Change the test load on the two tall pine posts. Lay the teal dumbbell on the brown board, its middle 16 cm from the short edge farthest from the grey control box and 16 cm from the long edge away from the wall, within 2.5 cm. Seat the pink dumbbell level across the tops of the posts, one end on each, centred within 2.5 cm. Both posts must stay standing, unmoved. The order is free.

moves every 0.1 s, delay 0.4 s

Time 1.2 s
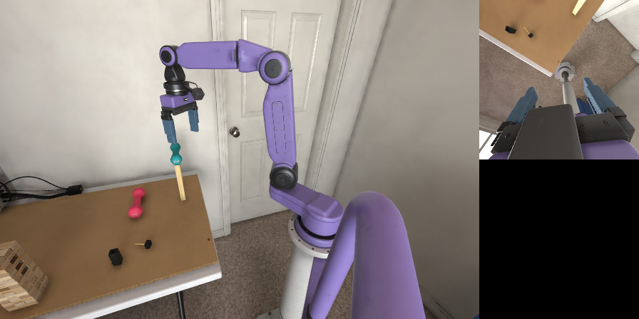C530 R458562395500600500546500589094e523510377

hold
R498502504500501500500
R494506511501502501500
R489511521502505501500
R484516531502509502500
R481520539503513503500
R480521542504515504500
R479521542505517504500
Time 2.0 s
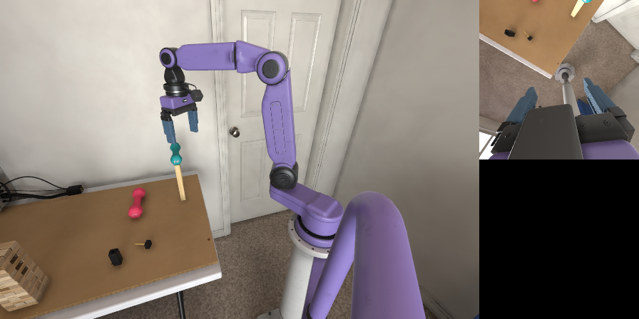C530 R455564400500600502550499587094e520510379

R480520540505517504500
R481520538505517504500
R481520538505517504500
R480521539505517504500
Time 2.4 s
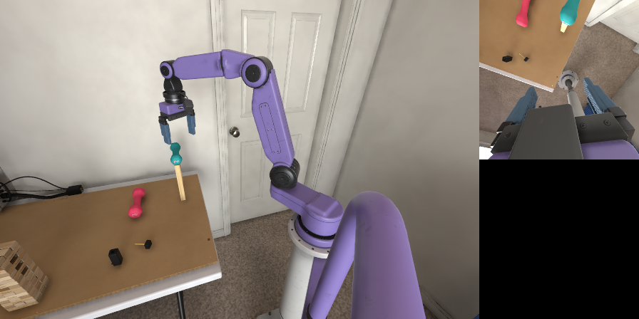C530 R446575420495600508570497571094e511514386

R480522540505517505500
R479523541505516504500
R479524542504515504500
R480524541504512503500
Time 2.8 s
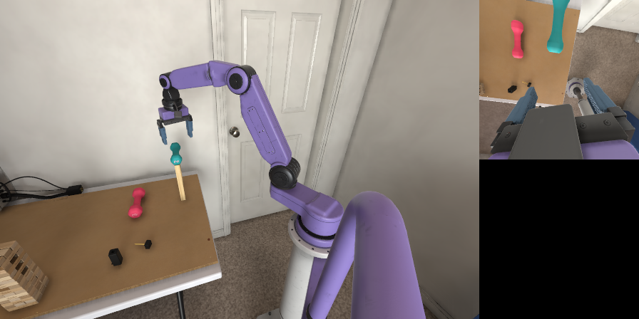C530 R438583435493599516584497553094e501520393

R481524538503508502500
R485521528502504502500
R491515518
R494509509
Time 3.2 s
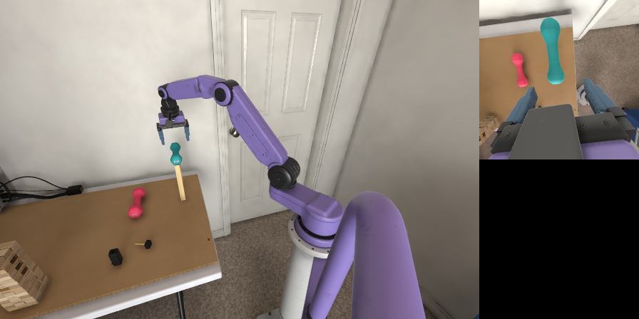C530 R430593453493597523594499533094e490533403

R497505503500500500500
hold
R500500500
hold
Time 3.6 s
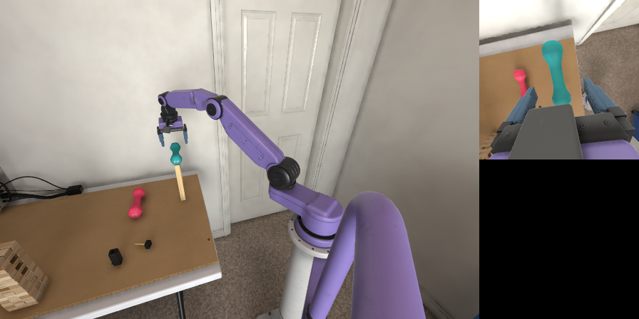C530 R425600462492597525595500530094e485543409

hold
R499505501500500500464
R498511502
R497519503
R497525504
R498526506
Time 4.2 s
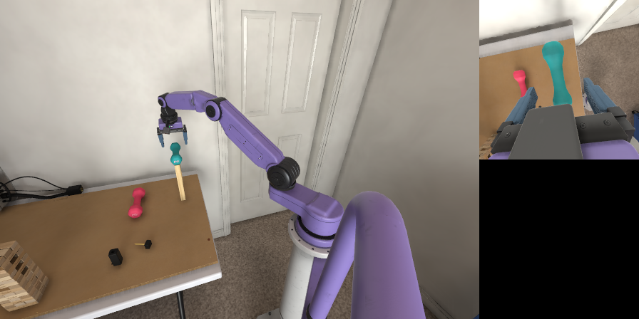C530 R425601462492597525595500530094e484544409

R498523506
R499516505
R499509502
R499504501
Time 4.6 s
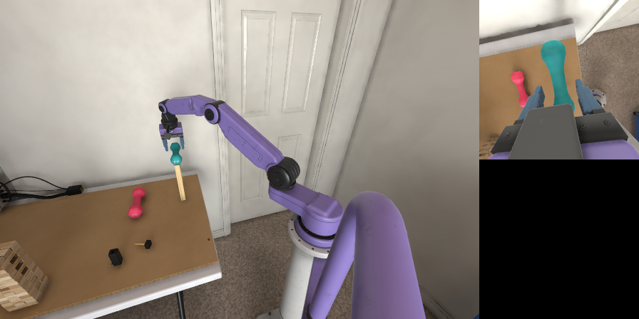C530 R424611464493597525595500530058e482548411

hold
hold
R500500500500500500460
R500500500500500500460
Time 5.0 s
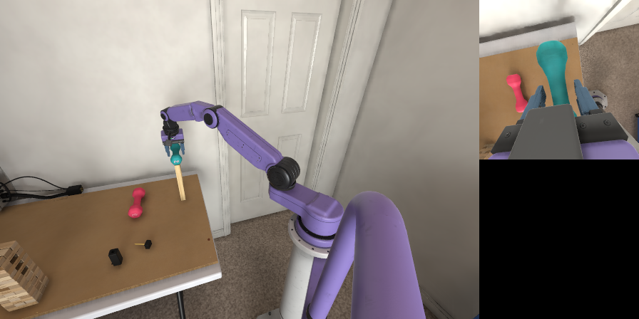C530 R423616466492597525596500530058e482551412

R500500500500500500460
R500500500500500500460
R500500500500500500490
R501500500500500500490
R500500500500500500490
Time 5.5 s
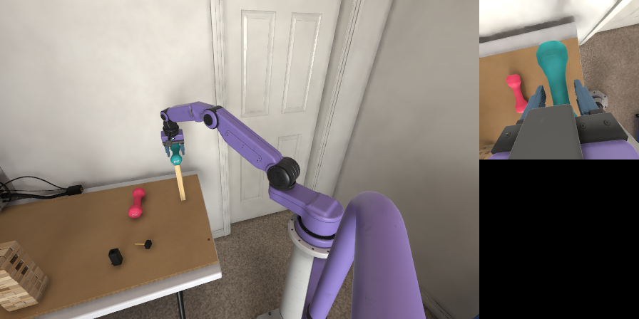C530 R423616466492597525595500530034e482551412

R500500500
hold
hold
hold
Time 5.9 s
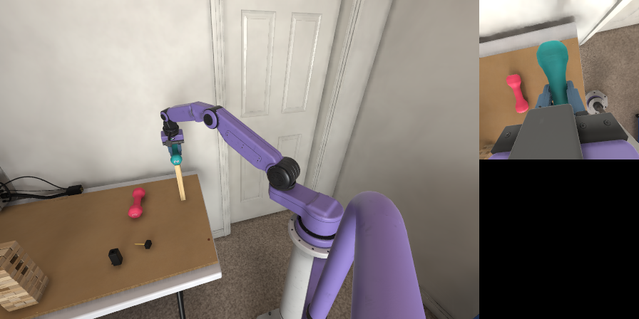C530 R423616466492597525595500530031e482551412

hold
R500491499
R501483496
R501474483
R503470467
R504476454
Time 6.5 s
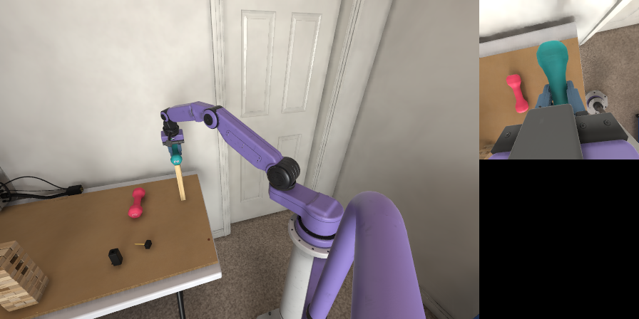C530 R424616466493597524596500530031e482551412

R506487449
R506495445e513472472
R507497445e512477473
R508503448
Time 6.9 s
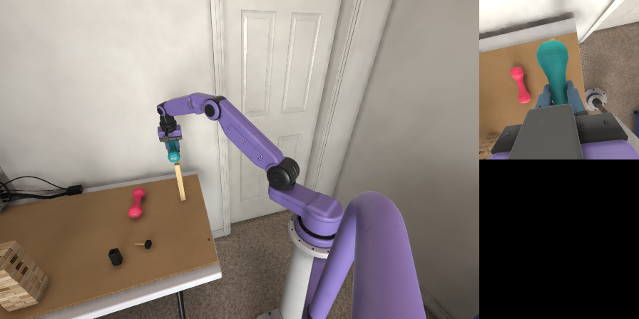C530 R425606453492596525595500530031e485537403

R506509447
R506516449
R505522453
R505530458
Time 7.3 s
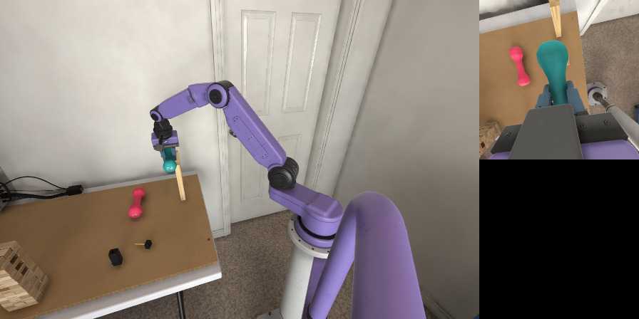C530 R428606429492596525595500530031e490527391

R505536462
R505540468
R504543472
R503546476
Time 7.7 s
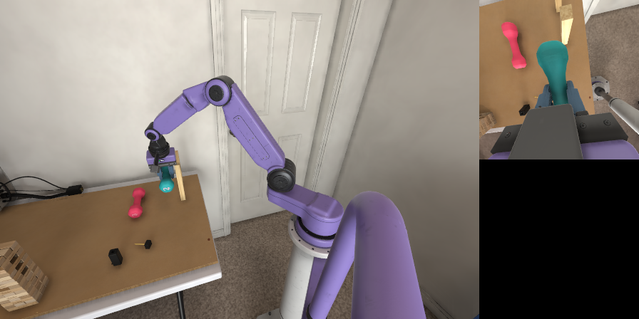C530 R430617408492596525595500530031e489524381

R503547479
R502547482
R502548486
R502545490
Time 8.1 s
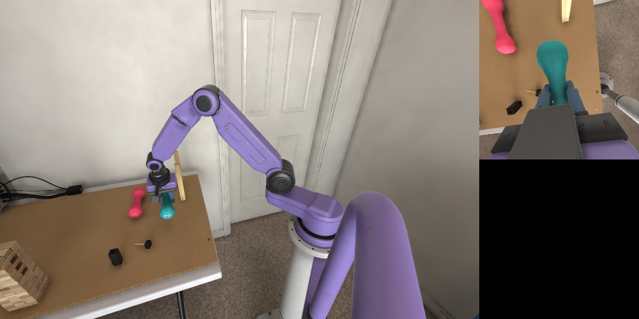C530 R431638396492596525595500530031e479531376

R501540494
R501528497
R501517499
R500508500
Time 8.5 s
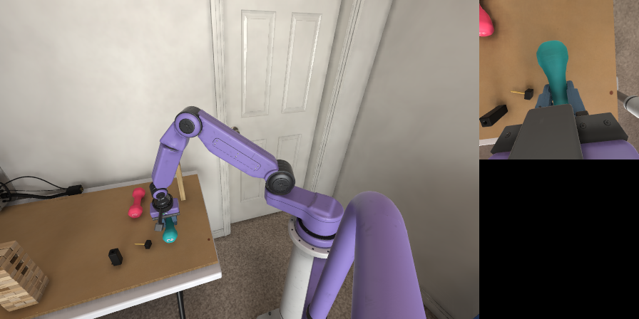C530 R432660389492597525595500530031e468545373

R500503500
R500501500
hold
hold
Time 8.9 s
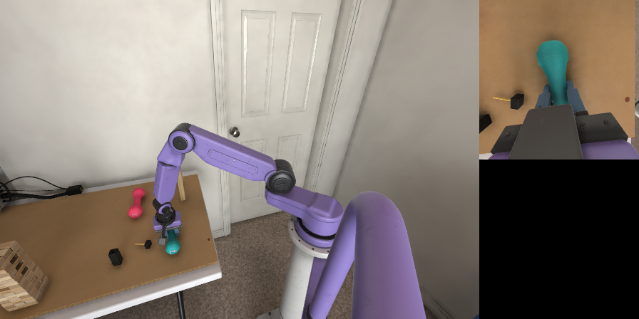C530 R432670389492597525595500530031e464554373

R500498500
hold
R500498500
hold
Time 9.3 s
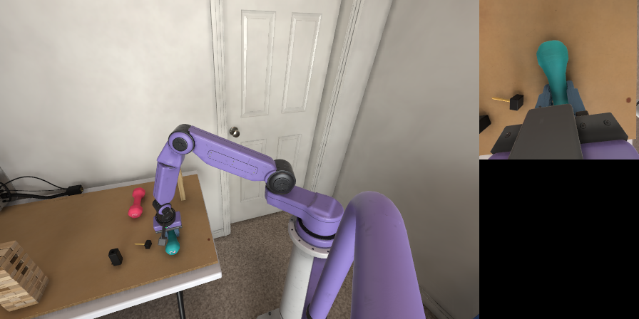C530 R432670389492596525595500530031e464554373

hold
hold
hold
hold
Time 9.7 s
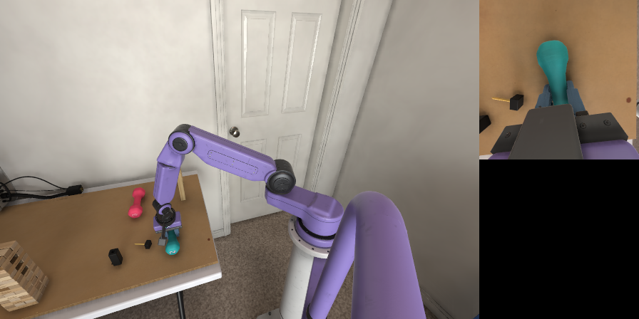C530 R432670389492597525595500530031e464554373

R500500500500500500521
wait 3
R501498500500500500510
R501489500
R499478501500499500518
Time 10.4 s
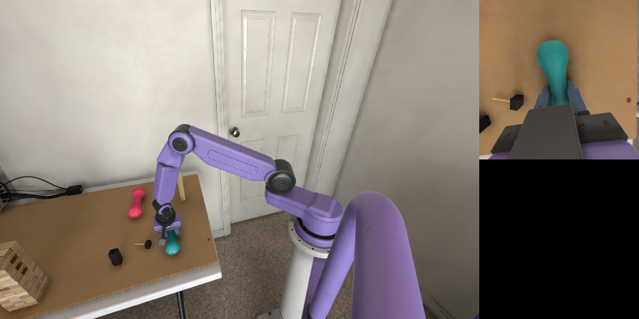C530 R432670389492596525595500530052e464554373

R494465504501497501500
R486459509503494502514
R472467517506490503500
R460479524508487504500
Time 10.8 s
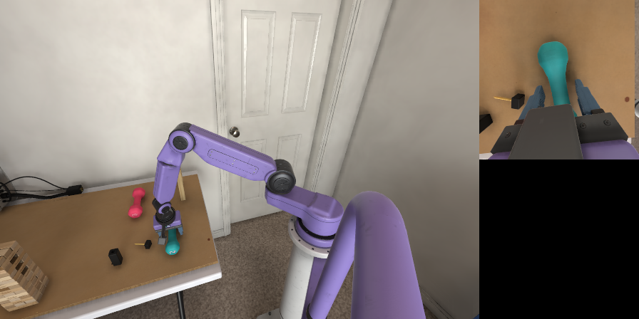C530 R432665389492596525595500530080e466549373

R455490527508486505500
R455496527509485505500
R454499527509485505500
R453502526509485506500
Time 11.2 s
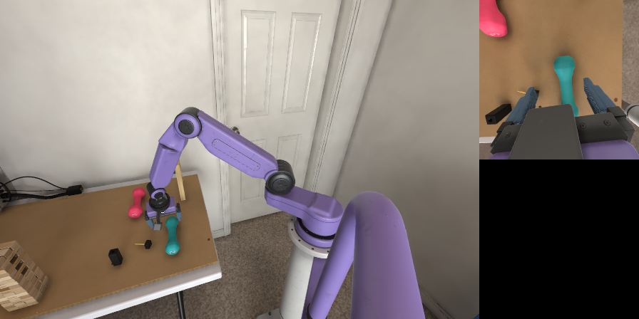C530 R420651396483594531590502544094e469543374

R454506525508487505500
R459509522506490504500
R470510515503494503500
R480510509
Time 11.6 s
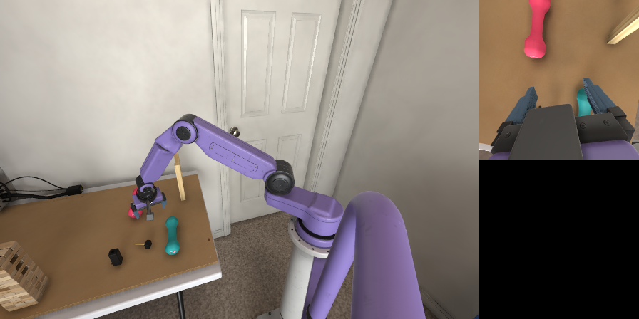C530 R400650408469588537578501563094e465552379

R490507504
R496503501
hold
hold
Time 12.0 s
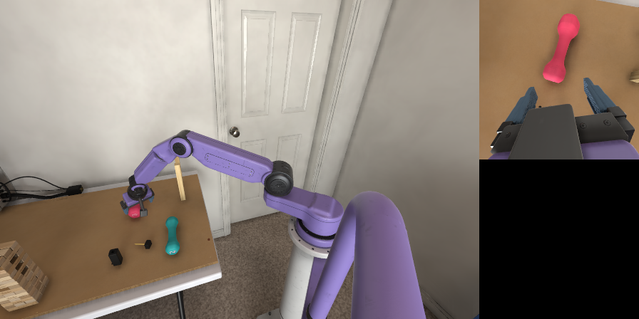C530 R387654415462584538571500570094e461565381

R500502500
R497505501
R494510503
R491517506
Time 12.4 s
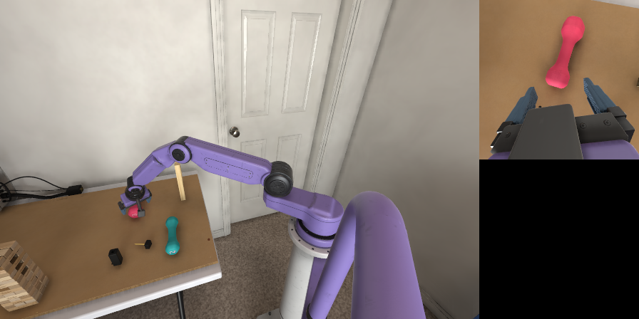C530 R386655415462584539571500570094e460566382

R489522509501500500490
R488523509
R489521509
R493515507
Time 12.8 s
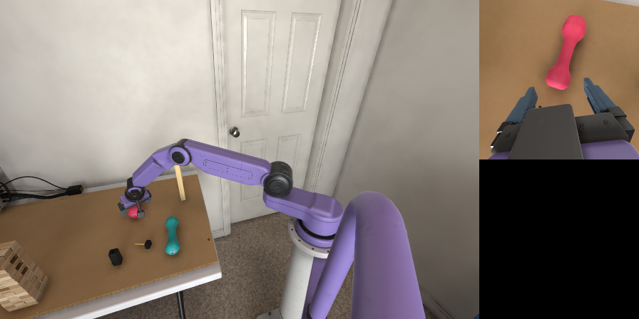C530 R384658416462584539571500570094e459573382

R496509504
hold
hold
hold
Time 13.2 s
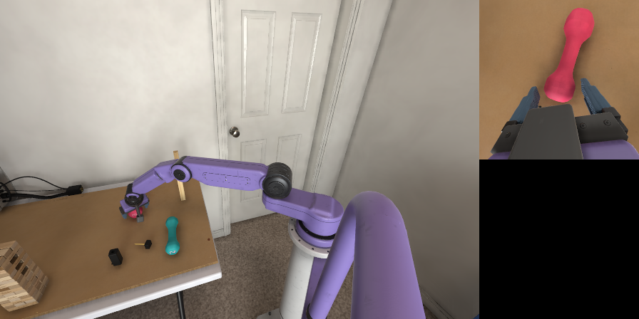C530 R379668420462584539572499570084e458589382

R500500500500500500460
R500500500500500500460
R500500500500500500460
hold
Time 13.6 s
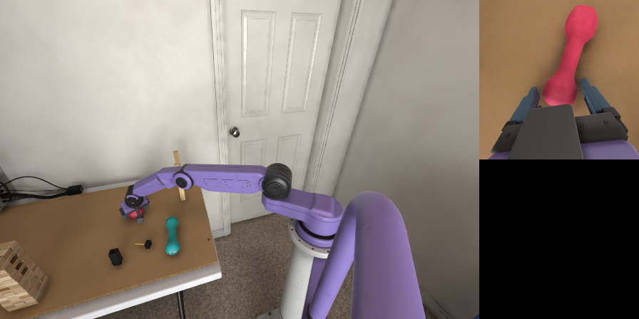C530 R379669421462584539571499570084e459591382

R500500500500500501490
R500500500500500501490
R500500500500500500490
hold
hold
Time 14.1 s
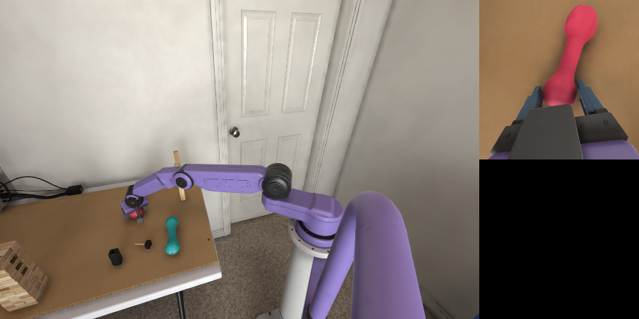C530 R379669421462584539571499570069e459591382

hold
hold
R505500499
R511499497
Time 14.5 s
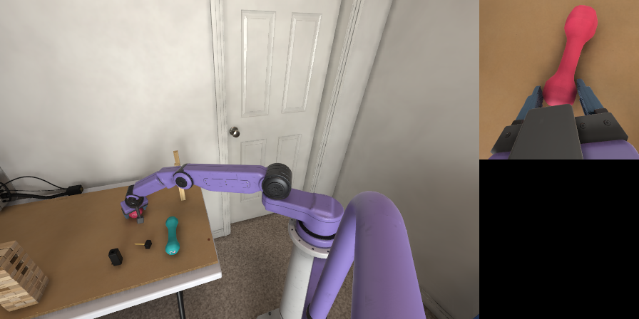C530 R379669421462584539571499570069e459591382

R521498495
R528498493
R532497493
R534498491
R532498491
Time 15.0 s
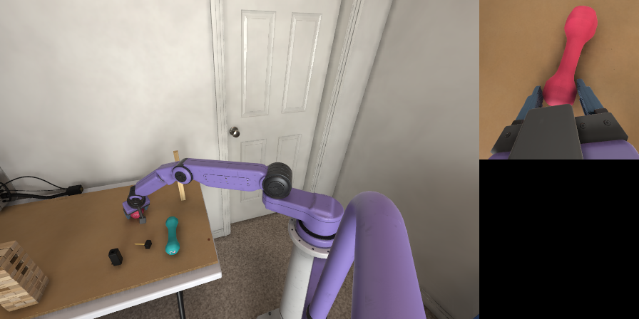C530 R383669419461583539570499571069e459582383

R528499492
R521500495
R514500497
R508501498
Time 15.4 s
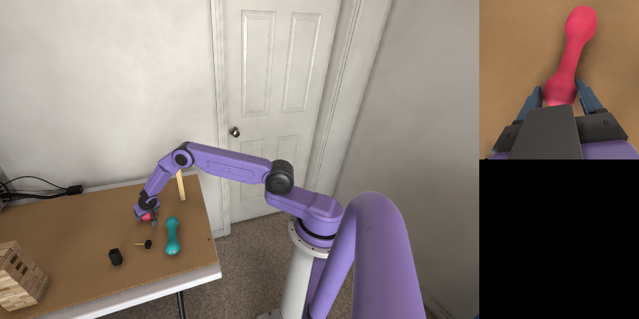C530 R397669416461583539570499571069e462570385

hold
hold
R500500500500500500500
hold
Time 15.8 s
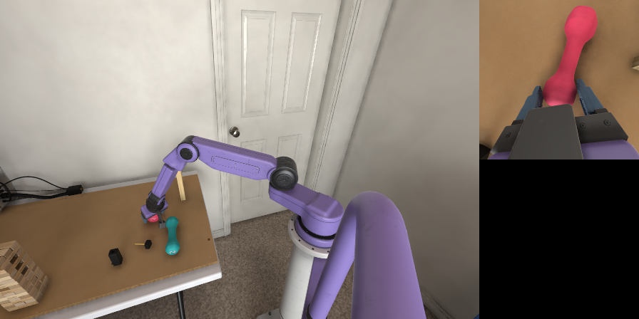C530 R403669414461583539570500571069e465567385

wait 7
R500500500500500500526
hold
hold
hold
hold
hold
R499499504498503499500
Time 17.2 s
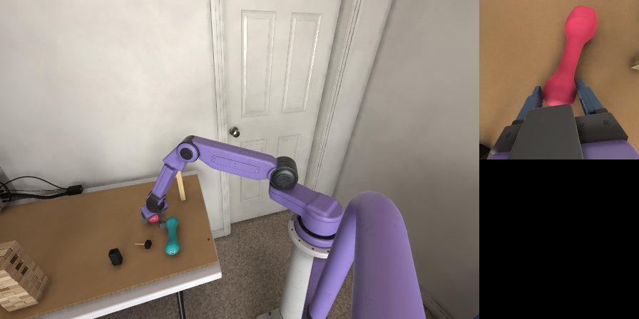C530 R403669414461583539570499571075e465567385

R498497510496509497500
R497496514494513496500
R497497515493514496500
R497499515493515496500
